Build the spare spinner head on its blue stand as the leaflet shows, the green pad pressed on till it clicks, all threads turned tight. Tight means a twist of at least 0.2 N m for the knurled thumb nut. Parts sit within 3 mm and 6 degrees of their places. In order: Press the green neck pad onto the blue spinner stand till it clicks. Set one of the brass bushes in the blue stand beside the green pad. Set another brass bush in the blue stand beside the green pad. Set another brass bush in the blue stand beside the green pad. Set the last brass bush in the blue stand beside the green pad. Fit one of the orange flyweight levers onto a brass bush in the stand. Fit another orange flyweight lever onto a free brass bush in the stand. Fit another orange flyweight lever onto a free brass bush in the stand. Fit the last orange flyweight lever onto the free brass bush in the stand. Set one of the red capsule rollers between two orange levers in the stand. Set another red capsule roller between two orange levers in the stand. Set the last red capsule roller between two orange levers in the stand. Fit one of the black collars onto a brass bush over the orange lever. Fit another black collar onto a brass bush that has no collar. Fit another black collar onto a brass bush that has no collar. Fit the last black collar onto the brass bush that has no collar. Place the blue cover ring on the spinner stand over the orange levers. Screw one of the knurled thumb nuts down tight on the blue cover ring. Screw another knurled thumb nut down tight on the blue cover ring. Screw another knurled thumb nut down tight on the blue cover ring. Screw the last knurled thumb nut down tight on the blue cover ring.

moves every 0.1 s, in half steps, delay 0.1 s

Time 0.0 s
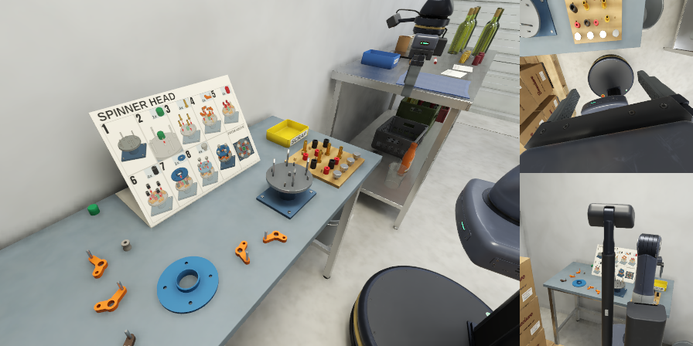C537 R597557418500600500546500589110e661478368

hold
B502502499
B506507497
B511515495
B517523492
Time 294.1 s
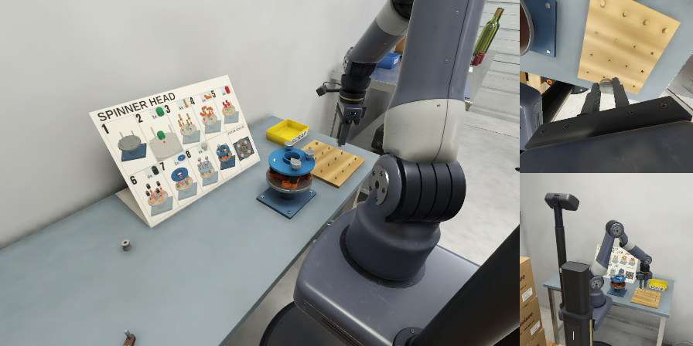C537 R561600422501600500494500600024e563483362

R415464446498408501500
R418464446498408501500
R421464446498408501500
R418464446500408503500
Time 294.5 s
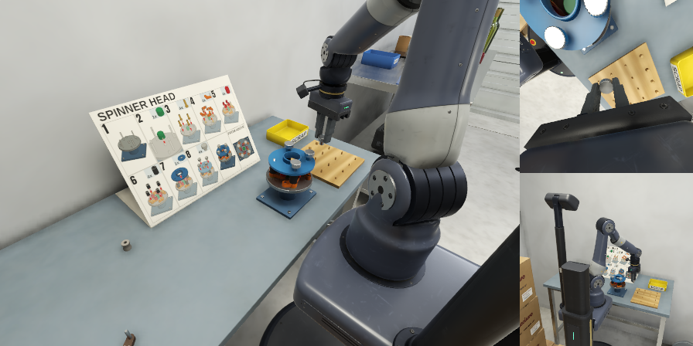C537 R543592411501600500431501572024e559479349

R418464446500410503500
R418464446498410501500
R415470446498410501500
R417480447498412501500
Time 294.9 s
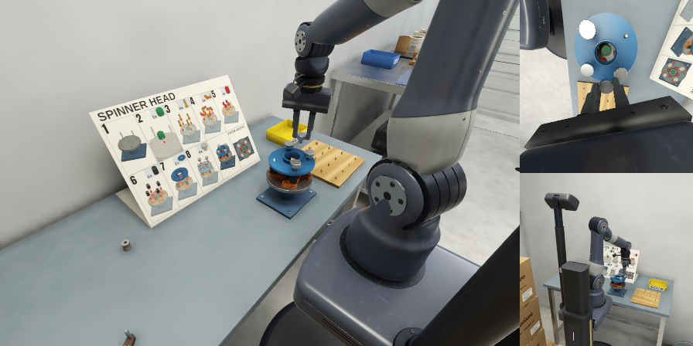C537 R525585399501600500401501513024e559478339

R425500454498418501500
R439520462498428501500
R462534477500450503500
R484534490500472503500
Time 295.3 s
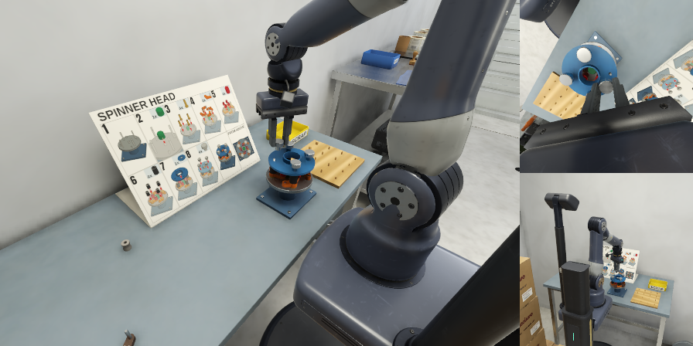C537 R512588391501600500408501461024e556478340

R496522498498486501500
R500508500500496500500
hold
hold
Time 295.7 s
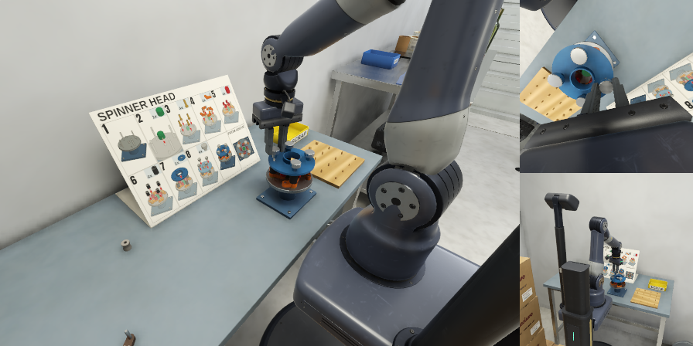C537 R511591391500600500410500456024e554479342

hold
hold
R501498502
hold
R501500502
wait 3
R503504500
R502508499499500498500
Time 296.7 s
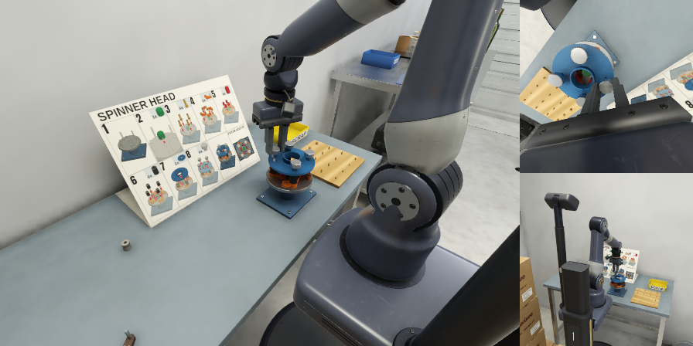C537 R511591391500600500410500456024e554479342

R502508499
R500506500
R503504500
R503504500500508500500
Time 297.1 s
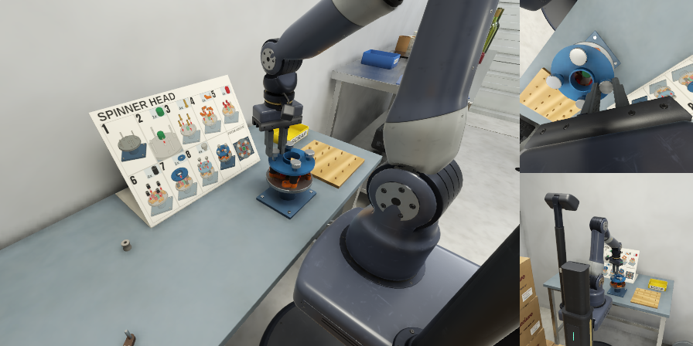C537 R512593391501600499410500456024e553479343

R503504500502546499500
R502504499500586500500
R500504500500606500500
R500502500500610500500
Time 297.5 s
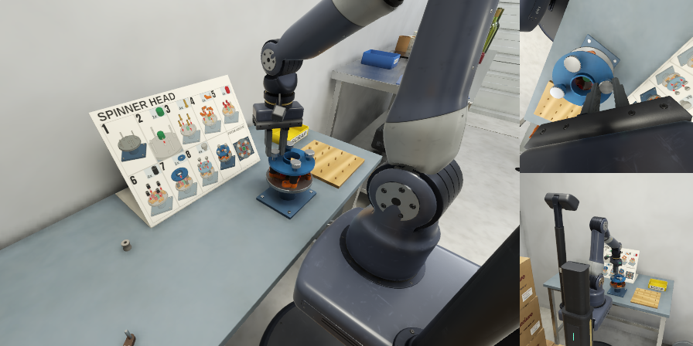C537 R512593391500600499400500497024e553479343

R501502502500612500500
R501502502500610500500
R501502502500612500500
R501502502500612500500
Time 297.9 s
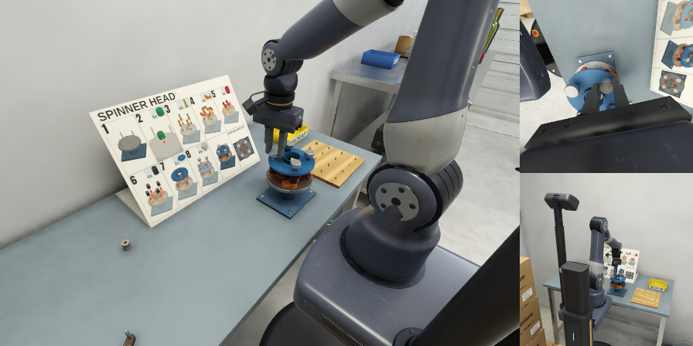C537 R511593391500600499429500571024e554479343

R501502502500612500500
R501502502500610500500
R501502502500612500500
R501502502500612500500
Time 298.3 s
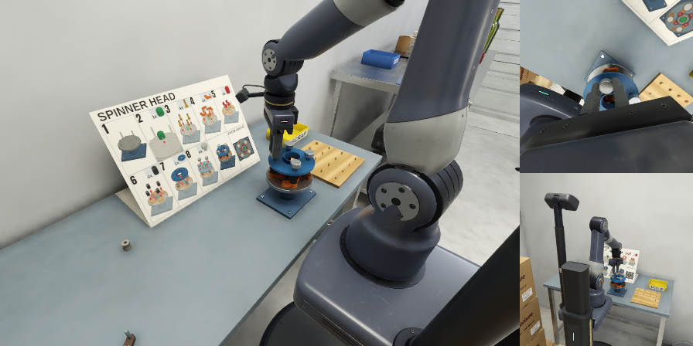C537 R511593391499600500504500600024e554479343

R501502502500610500500
R501502502500612500500
R501502502500610500500
R501502502500610500500
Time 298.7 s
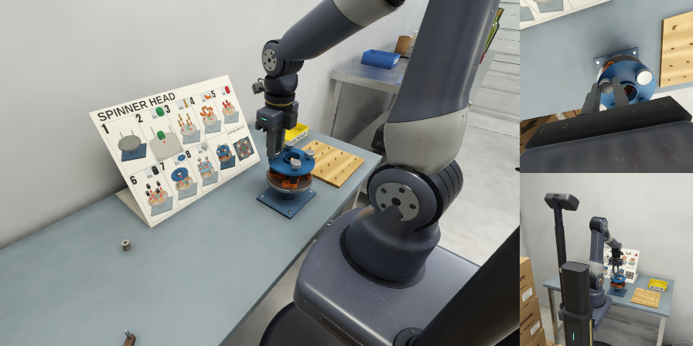C537 R511593391500600500576500565024e554479343

R502502499500610500500
R502502499500610500500
R502502499499612498500
R502502499499612498500
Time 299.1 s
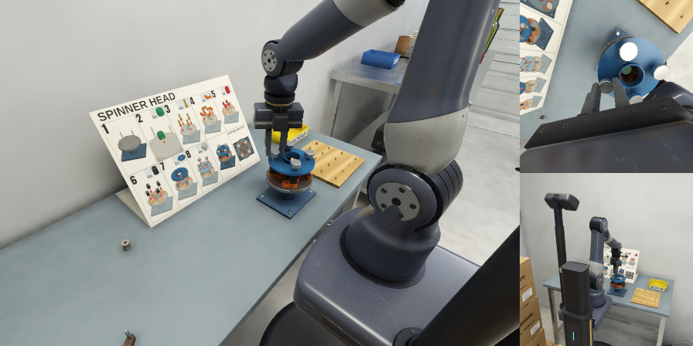C537 R512593391500600501599500489024e553479343

R502504499502610499500
R502504499502610499500
R502504499500610500500
R502504499500612500500
